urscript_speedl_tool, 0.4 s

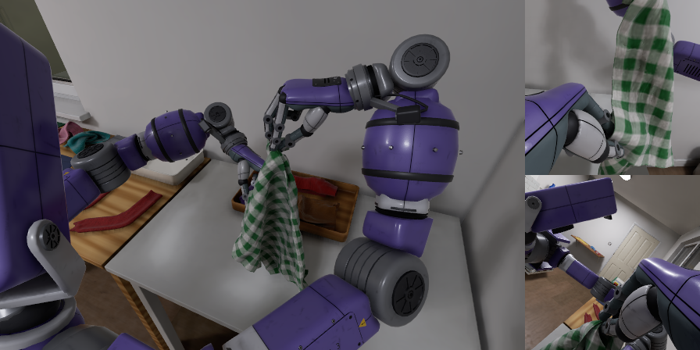R 16 237 395, -49 87 8, -86 -50 13, 0, tips 14 37 125, 24 48 125, 6 49 125, -10 43 56. L -35 427 449, -10 74 -67, -97 7 22, 0, tips 15 -39 125, 24 -50 126, 8 -49 127, -10 -43 56. Base. Camera 1468, -2 61 79, 100 3 0

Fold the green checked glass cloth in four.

speedl(in_tool([-0.003, -0.030, 0.006, 0.02, -0.07, 0.13]), a=5) # right
rq_move(255) # right
set_thumb([0.000, 0.000, 0.000]) # right
set_index([0.000, 0.000, 0.000]) # right
set_middle([0.000, 0.000, 0.000]) # right
set_ring([0.000, 0.000, 0.000]) # right
speedl(in_tool([0.037, 0.058, -0.065, 0.09, -0.34, 0.14]), a=5) # left
rq_move(255) # left
set_thumb([0.000, 0.000, 0.000]) # left
set_index([0.000, 0.000, 0.000]) # left
set_middle([0.000, 0.000, 0.000]) # left
set_ring([0.000, 0.000, 0.000]) # left
set_base([0.000, 0.000, 0.000])
